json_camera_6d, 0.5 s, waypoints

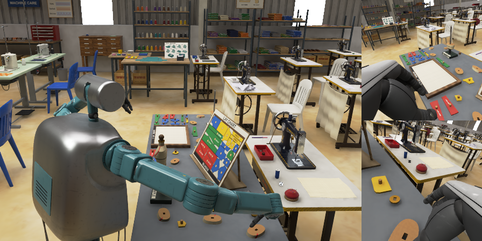R 321 389 1264, -30 70 65, 79 -20 58, 70, tips 15 -11 123, 15 105 124, 6 43 74. L -276 -57 1743, 56 78 27, -6 36 -93, 18, tips 15 -24 124, 15 -70 125, 7 -43 74. Base. Camera 854, 1 -94 -33
{"right": {"position": [0.321, 0.389, 1.264], "rotation": [-0.541, -0.681, 0.493, 0.787, -0.203, 0.583], "gripper": 0.070, "thumb": [0.015, -0.011, 0.123], "index": [0.015, 0.105, 0.124], "middle": [0.006, 0.043, 0.074]}, "left": {"position": [-0.276, -0.057, 1.743], "rotation": [0.826, -0.504, -0.253, -0.061, 0.365, -0.929], "gripper": 0.018, "thumb": [0.015, -0.024, 0.124], "index": [0.015, -0.070, 0.125], "middle": [0.007, -0.043, 0.074]}, "base": [0.000, 0.000, 0.000]}

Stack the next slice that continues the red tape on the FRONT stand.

{"right": {"position": [0.321, 0.407, 1.261], "rotation": [-0.543, -0.678, 0.495, 0.787, -0.204, 0.583], "gripper": 0.070, "thumb": [0.015, -0.011, 0.124], "index": [0.015, 0.105, 0.124], "middle": [0.006, 0.043, 0.074]}, "left": {"position": [-0.276, -0.057, 1.743], "rotation": [0.826, -0.504, -0.253, -0.061, 0.365, -0.929], "gripper": 0.018, "thumb": [0.015, -0.024, 0.124], "index": [0.015, -0.070, 0.125], "middle": [0.007, -0.044, 0.074]}, "base": [0.000, 0.000, 0.000]}
